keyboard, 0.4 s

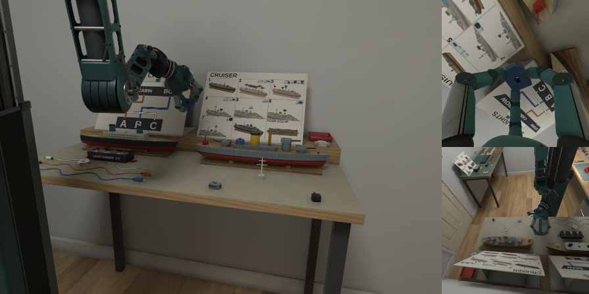R -120 104 1033, 18 69 70, -95 31 -6, 41, tips 0 -29 152, 25 15 152, -25 14 152. Base. Camera 322, 1 26 97, 100 -2 0

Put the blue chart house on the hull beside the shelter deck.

> f35 x15 middle -1 -1 0
